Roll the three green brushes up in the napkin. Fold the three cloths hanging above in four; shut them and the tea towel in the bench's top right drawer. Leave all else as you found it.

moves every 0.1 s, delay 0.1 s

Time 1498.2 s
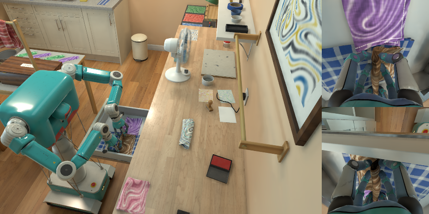C543 R420800476530595503446514583024t500481623i519500623m500519623r481500623e369760412 L425801508526596486582486555025t500519623i519500623m500481623r481500623e408744588

R495498501501500503500t500498500i502500500r498500500 L495498501500500503500i502500500m500498500
R495499501501500502500t500497500i503500500m500503500r497500500 L495499501t500502500i502500500m500497500r497500500
R496499501500500502500m500502500 L495499501501500502500i502500500m500498500
R495499501500500503500t500498500i503500500m500503500r497500500 L495499501501500503500t500502500i503500500m500497500r497500500
R495498501501500503500 L495498501500500503500t500502500i502500500r498500500
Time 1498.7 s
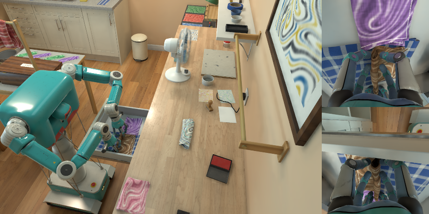C543 R417800476525597504445511583031t500477623i522500623m500522623r478500623e369761413 L423801509521597487583489555031t500522623i522500623m500478623r478500623e408744588

R495497500501500503500t500499500m500502500 L495497501500500503500t500502500i502500500
R496494500501500503500t500499500 L496494501501500503500
R497490501501500504500t500499500i501500500m500501500r499500500 L497489500501500504500t500501500i501500500m500499500r499500500
R497487501501500505500 L497487500501500505500
R497485500500500504500t500498500i502500500m500502500r498500500 L497486501501500504500t500502500i502500500m500498500r498500500
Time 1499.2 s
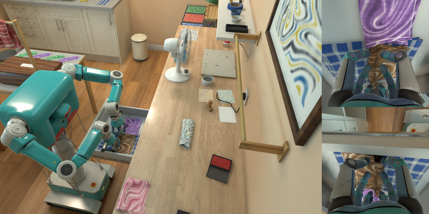C543 R415797476518598506444506583035t500476623i524500623m500524623r476500623e369760413 L421798509515598488583494555035t500524623i524500623m500476623r476500623e409743588

R498479497500500500500t500498500r498500500 L499479501500500500500r498500500
R499472494499500497500t500497500i503500500m500503500r497500500 L500472500499500497500t500503500i503500500m500497500r497500500
R499468493499500495500e507476487 L500468499499500495500
R499468493499500494500t500497500i503500500m500503500r497500500e508473486 L500468499499500494500t500503500i504500500m500496500r496500500
R500468492499500495500i503500500m500503500r497500500e506474487 L501468499499500494500i503500500r497500500
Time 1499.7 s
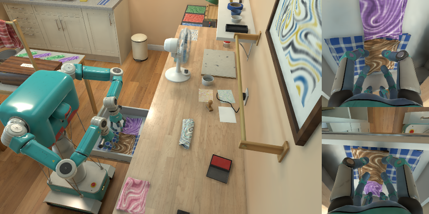C543 R415785474521598505445508583041t500473623i527500623m500527623r473500623e372753410 L421786509518598487583492555041t500527623i527500623m500473623r473500623e410737588

R499471492499500496500t500498500e506473488 L500471500499500495500t500502500m500498500
R499481496499500497500e504480492 L500481500
R499493499
hold
L499499500
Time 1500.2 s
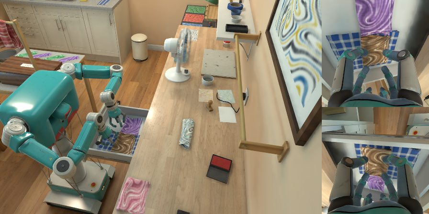C543 R415775471526596503445512583046t500470623i530500623m500530623r470500623e375742405 L422776509523596486583488555046t500530623i530500623m500470623r470500623e412731588

R500497498t500496500i504500500m500504500r497500500
R503491490499501498500t500488500i512500500m500512500r488500500
R507485480499501496500t500480500i520500500m500520500r480500500
R508482475498501496500t500476500i525500500m500525500r475500500
R508481474498501496500t500478499i525500499m500525499r475500499
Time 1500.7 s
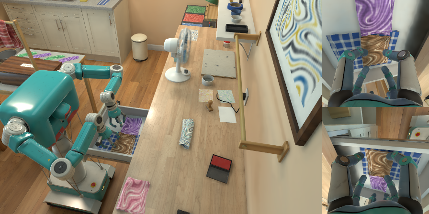C543 R417771466530596502446515583075t500455624i544500624m500544624r457500624e374740402 L422776509523596486583488555046t500530623i530500623m500470623r470500623e412731588

R509481474498501496500t500484499i517500499m500517499r483500499
R509482474498501496500
R510484474498501495500
R511485474498501495500
R512488473498501496500
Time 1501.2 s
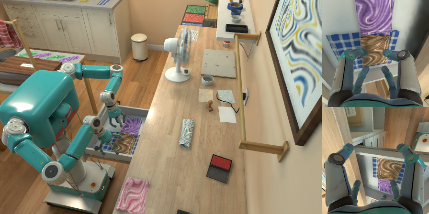C543 R423763451537593498450522583116t500435623i564500623m500564623r436500623e370734394 L422776509523596486583488555046t500530623i530500623m500470623r470500623e412731588

R514490473498500497500
R515493472498500498500
R516494473499501497500t500501500
R516495472499501497500
R516495472498501497500
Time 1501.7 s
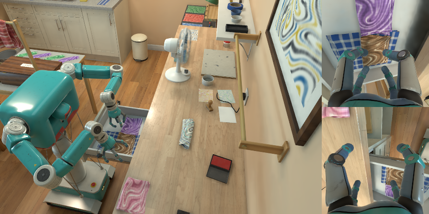C543 R431759437542591495452527583116t500435623i564500623m500564623r436500623e365731387 L422776509523596486583488555046t500530623i530500623m500470623r470500623e412731588

R516495472498501497500
R516495472499501497500
R516495472499500497500
R516495472498500497500
R516496472498501497500
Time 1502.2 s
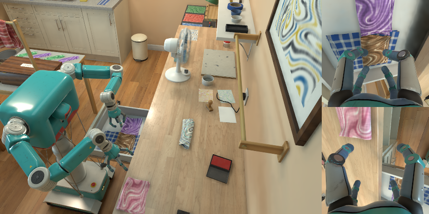C543 R441757421546588492454531583115t500435623i564500623m500564623r436500623e362729383 L422776509523596486583488555046t500530623i530500623m500470623r470500623e412731588

R516495473499501497500
R516495472499501497500
R516495472498501497500
R516495472498501497500
R515496473498500497500
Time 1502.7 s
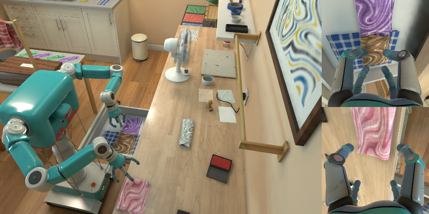C543 R450755406550586489457536583115t500435623i564500623m500564623r436500623e361727381 L422776509523596486583488555046t500530623i530500623m500470623r470500623e412731588

R515497474498500496500
R514498476
R512500479499501498500
R511503482
R509505485
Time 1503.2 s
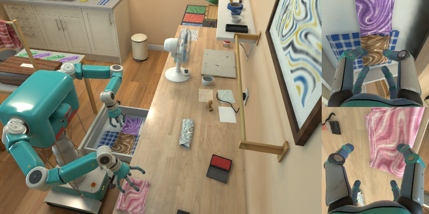C543 R458755393554583487459539582115t500435623i564500623m500564623r436500623e361727382 L422776509523596486583488555046t500530623i530500623m500470623r470500623e412731588

R507506489
R504508492
R502509495
R501510497
R500509499
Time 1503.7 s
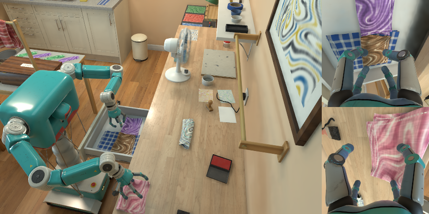C543 R461760388554583487459540582115t500435623i564500623m500564623r436500623e363728383 L422776509523596486583488555046t500530623i530500623m500470623r470500623e412731588

R499506500
R499503500
R499502500
R499502500
R499502500
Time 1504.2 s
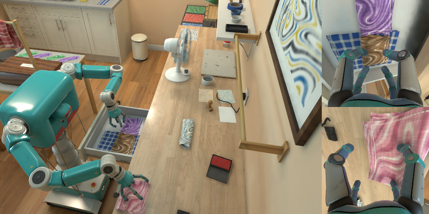C543 R462763388554583487459540582115t500436623i564500623m500564623r436500623e362730383 L422776509523596486583488555046t500530623i530500623m500470623r470500623e412731588

R499502501
hold
hold
R500502503
R501502507
R501501509
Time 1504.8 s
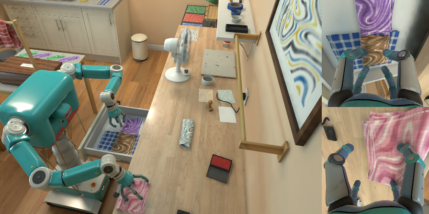C543 R462763389554583487459540582115t500435623i565500623m500564623r436500623e363730384 L422776509523596486583488555046t500530623i530500623m500470623r470500623e412731588

R501501510
R502501512m500502500
R502501515
R502501517
R503501517
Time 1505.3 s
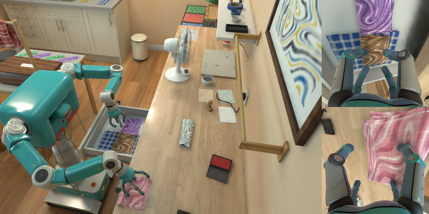C543 R463763395554583487459540582114t500436623i565500623m500564623r436500623e364730386 L422776509523596486583488555046t500530623i530500623m500470623r470500623e412731588

R503501517
R503501517m500503499
R502501517
R502501516
R502501516
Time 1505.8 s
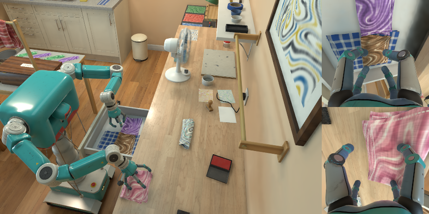C543 R464763403554583487459540582115t500436623i565500623m500564623r436500623e367731389 L422776509523596486583488555046t500530623i530500623m500470623r470500623e412731588

R502501517
R502501517m500503500
R503501517
R503501517
R502501517
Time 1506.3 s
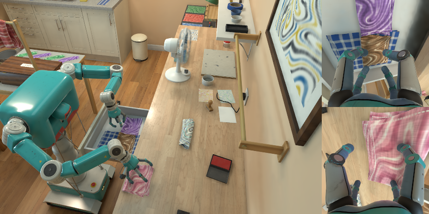C543 R466763412554583487459540582116t500436623i565500623m500565623r436500623e370731393 L422776509523596486583488555046t500530623i530500623m500470623r470500623e412731588

R502501517
R502501517
R503501517
R503501517m500502499
R502501516
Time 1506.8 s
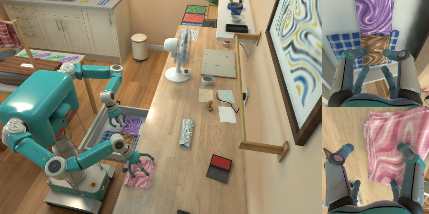C543 R468763420554583487459539582116t500436623i565500623m500565624r436500623e374731398 L422776509523596486583488555046t500530623i530500623m500470623r470500623e412731588

R502501515
R501501510
hold
hold
hold
R500501507
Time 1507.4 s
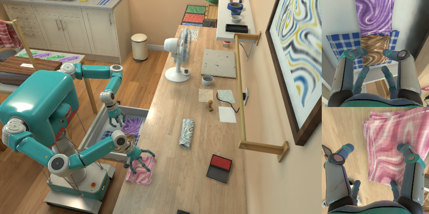C543 R468763425554583487459540582115t500436623i565500623m500565623r436500623e376731401 L422776509523596486583488555046t500530623i530500623m500470623r470500623e412731588

R501501514
R502501518
R502501517
R501501517
R501501517
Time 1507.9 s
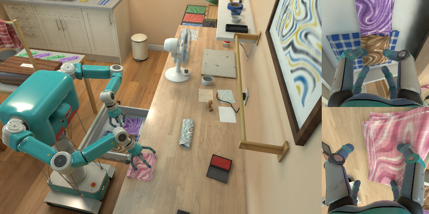C543 R469763431554583487459540582115t500436623i565500623m500565623r436500623e378731405 L422776509523596486583488555046t500530623i530500623m500470623r470500623e412731588

R502501517m500503499
R502501517
R502501517
R501501517
R501501517i499500501m500502500
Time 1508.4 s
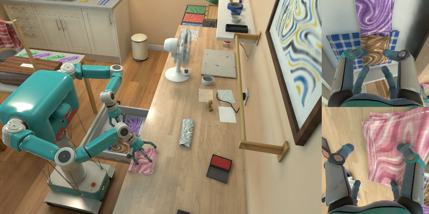C543 R471763440554583487459540582116t500436623i565500623m500565623r436500623e380730411 L422776509523596486583488555046t500530623i530500623m500470623r470500623e412731588

R502501517
R502501517
R501501517m500501500
R501501517
R502501517
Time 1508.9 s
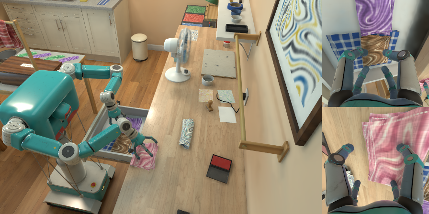C543 R472763448554583487459540582116t500436623i564500624m500565623r436500623e382730418 L422776509523596486583488555046t500530623i530500623m500470623r470500623e412731588

R502501518i500500499
R501501517
R499501514
R497501512
R497501511i501500500
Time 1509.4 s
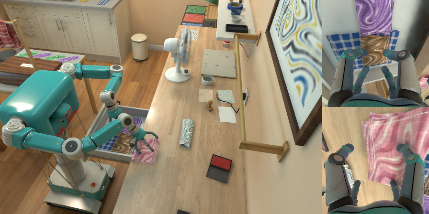C543 R472763457554583487459539582115t500436623i564500623m500564623r436500623e384729424 L422776509523596486583488555046t500530623i530500623m500470623r470500623e412731588

R496501511500499500500
R496501511i502500500m500503499
R496501511
R496501511
R496501511m500503499
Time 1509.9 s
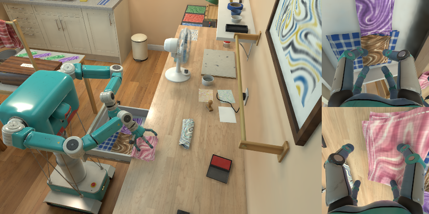C543 R471763462554583487458539582115t500436623i565500623m500564623r436500623e385729427 L422776509523596486583488555046t500530623i530500623m500470623r470500623e412731588

R496501511
R496501511
R496501512
R496501511
R497501508
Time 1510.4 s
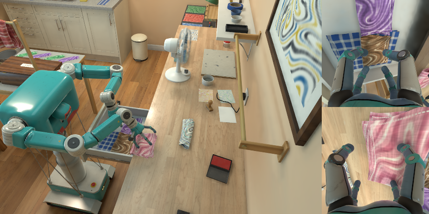C543 R469763467554583487458539582115t500436623i565500623m500565623r436500623e385729430 L422776509523596486583488555046t500530623i530500623m500470623r470500623e412731588

R498501505
hold
Ri500500501
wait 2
R499501501m500502500
hold
R499499501 Lt500508500i508500500m500492500r492500500
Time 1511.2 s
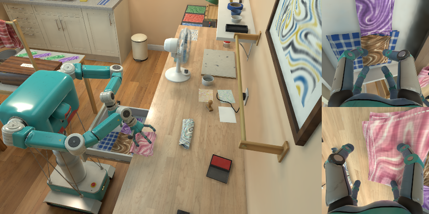C543 R469763469554583487458540582116t500436623i565500624m500565623r436500623e385729431 L422776509523596486583488555046t500530623i530500623m500470623r470500623e412731588

R499496501i500500499 Lt500510500i510500500m500489500r490500500
R499493500m500501500 Lt500506500i507500500m500493500r493500500
R498491499 L500498499t500510500i511500500m500489500r489500500
R498490499m500499500 L501498498500500499500t500513500i513500500m500487500r487500500
R497489498m500498500 L503498497500500497500
